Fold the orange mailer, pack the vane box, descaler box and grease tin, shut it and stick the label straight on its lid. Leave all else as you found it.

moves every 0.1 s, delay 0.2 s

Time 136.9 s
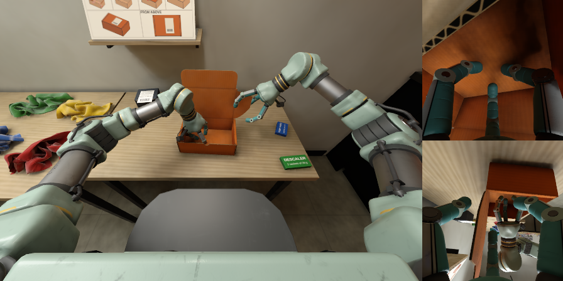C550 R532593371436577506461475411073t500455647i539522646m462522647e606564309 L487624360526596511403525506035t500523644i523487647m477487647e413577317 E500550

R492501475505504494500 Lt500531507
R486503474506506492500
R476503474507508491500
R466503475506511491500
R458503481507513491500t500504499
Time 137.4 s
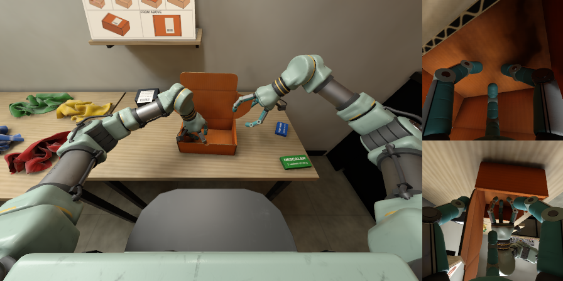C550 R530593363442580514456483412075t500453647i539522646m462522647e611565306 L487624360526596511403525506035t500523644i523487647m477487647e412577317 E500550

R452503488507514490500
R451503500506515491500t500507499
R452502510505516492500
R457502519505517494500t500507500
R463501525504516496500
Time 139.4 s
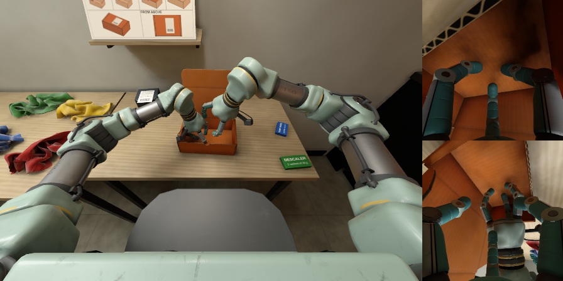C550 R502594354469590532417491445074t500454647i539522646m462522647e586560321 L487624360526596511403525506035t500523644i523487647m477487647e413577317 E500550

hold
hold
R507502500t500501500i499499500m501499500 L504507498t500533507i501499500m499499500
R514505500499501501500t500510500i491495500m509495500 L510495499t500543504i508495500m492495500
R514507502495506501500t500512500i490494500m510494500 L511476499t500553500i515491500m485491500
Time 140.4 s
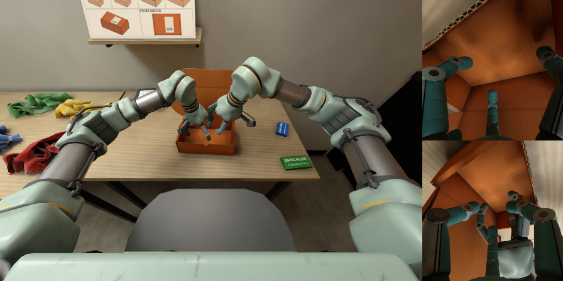C550 R505597354472592526410484459040t500471646i524514646m476514646e587561319 L490609358526596509404526506093t500576644i538478647m462478647e415568319 E500550

R496505506485521502500t500506499i493496498m508496498 L462464475507516487500t500482500
R495506506485520502500t500493504i510506506m489506506 L456471474508518485500
R495508506486520502500 L454477483508520486500
R496512506488518502500 L454484494508521489500
R497526505492513502500t500498501 L455489504509522491500
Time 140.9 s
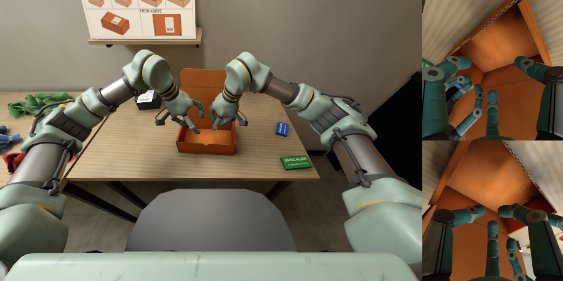C550 R504599356475596515404476488030t500476646i520511646m481511646e581563322 L478594351542590511411538526074t500545646i538478647m462478647e397566311 E500550

R498540503 L455491508510522492500
R498552502 L455492510510522492500
R498555501 L455492510510523492500
R499548500500500500500 L455492510510523492500
R501539500 L457493512511523492500
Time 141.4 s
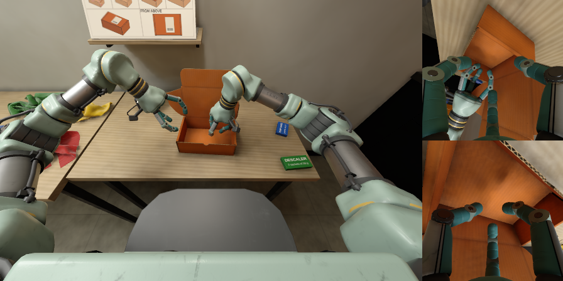C550 R503614358475596511403474501036t500474647i522513647m477513647e579573320 L461590354555583507428543555074t500545646i538478647m462478647e384566301 E500550

R504531498 L467496520512522494500
R506525497 L480501530514521496500
R506520497 L491505538515520497500
Rt500494503 L497508542516520498500
Rt500489505 L504508539514517498500
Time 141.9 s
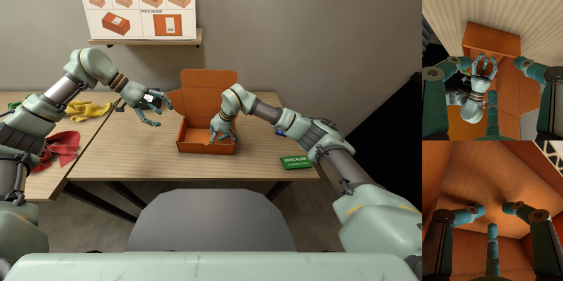C550 R504624359475596512403475501031t500482642i522513647m477513647e579579319 L449589363563578502451537579074t500545646i538478647m462478647e382564301 E500550

Rt500487506 L512507532512514499500
Rt500484507i501499500 L525505521508509500500
Rt500482508 L534503511505505500500
Rt500480508 L530502505
Rt500478509
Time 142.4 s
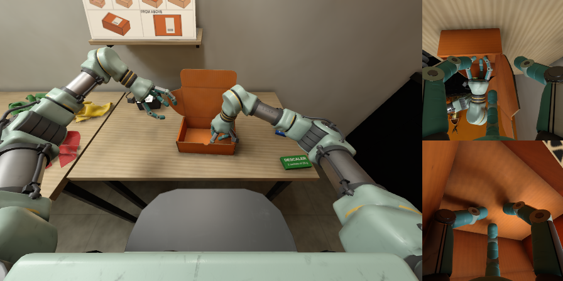C550 R504625359475596511403475501030t500483642i522514646m477513647e579579319 L454592374564577502467525591074t500545646i538478647m462478647e392563309 E500550

Rt500476509
Rt500474509i501499500
Rt500472509
Rt500471509
Rt500470508 L501499500
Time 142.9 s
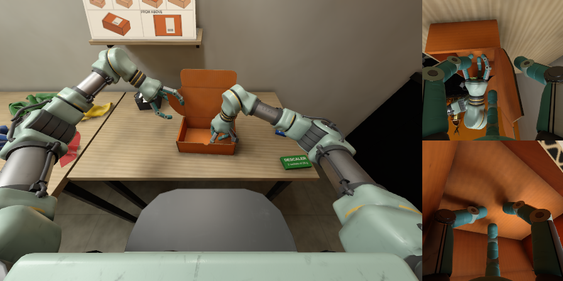C550 R504624360476596512403475501032t500481643i523513646m477513647e579579319 L459592375564576503467525591074t500545646i538478647m462478647e394564311 E500550

Rt500469508
R501516497t500469508
Rt500469508 L502499500
Rt500468508
hold
Rt500467507
hold
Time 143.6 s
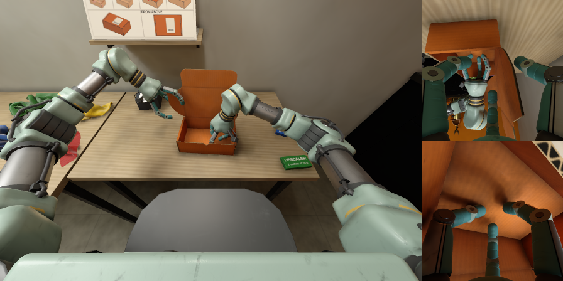C550 R504624360476596512403475501033t500479644i523513646m477513647e579579320 L459592375565576503467525591074t500545646i538478647m462478647e394564311 E500550

Rt500467507
Rt500466507
R502517497 L501499501500501500500
R501517497 L501499502500503500500
Rt500466507 L501499499500504501500
L501500492
Rt500466506 L501500484501501502500
L501500479503499503500
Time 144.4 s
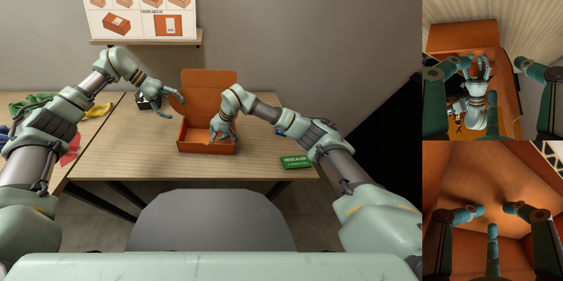C550 R503624359476596512403475501034t500477644i523513646m477513647e579579320 L459592375564577501470524592074t500545646i538478647m462478647e395563311 E500550

L504501476504497505500
L509502474506496506500
L517502472507493507500
L527502471508490508500t500498500
Rt500468507 L536502474508487508500t500496500e501508499
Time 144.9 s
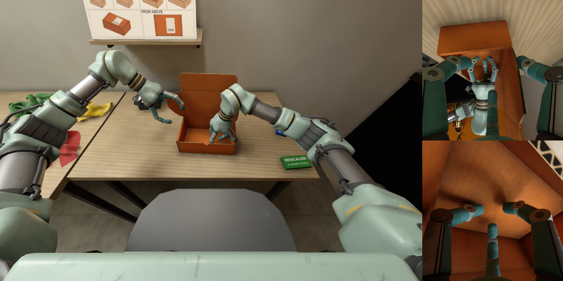C550 R503623359476596512403475501035t500476644i523513646m477513647e579578320 L461593366559580508465517592076t500548647i538478647m462478647e388565306 E500550

L544503480508486509500t500494500e513505509
Rt500469507 L549503490508486509500t500493500e525504518
L550503501507485508500t500493500
L547502511506483506500t500493500
Rt500469506 L542502518504483504500
